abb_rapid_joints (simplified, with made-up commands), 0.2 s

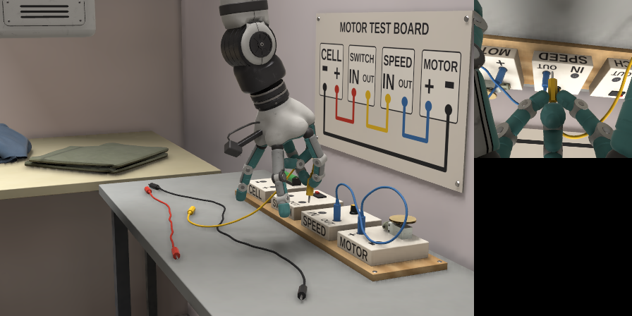R joints 33 50 123 -42 -19 -32, 490 -213 110, 42 -1 -91, 68 66 30, 77, tips 0 -107 138, 111 -36 129, 7 10 144, 12 -17 93, -12 -3 144. Torso joints 872. Base. Camera -40 -1259 383, 35 91 -20, 93 -36 -1
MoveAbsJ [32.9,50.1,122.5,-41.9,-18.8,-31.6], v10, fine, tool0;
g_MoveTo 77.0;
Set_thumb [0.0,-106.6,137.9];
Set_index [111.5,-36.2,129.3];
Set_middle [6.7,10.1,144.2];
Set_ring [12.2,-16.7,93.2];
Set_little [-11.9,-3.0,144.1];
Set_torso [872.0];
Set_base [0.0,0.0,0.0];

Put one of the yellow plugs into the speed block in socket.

MoveAbsJ [28.7,53.4,122.2,-31.1,-28.2,-33.3], v300, fine, tool0;
g_MoveTo 62.3;
Set_thumb [0.0,-106.1,138.6];
Set_index [111.7,-36.4,129.2];
Set_middle [-0.4,3.8,139.3];
Set_ring [12.1,-16.7,93.3];
Set_little [-4.9,1.3,139.3];
Set_base [0.1,0.0,0.0];
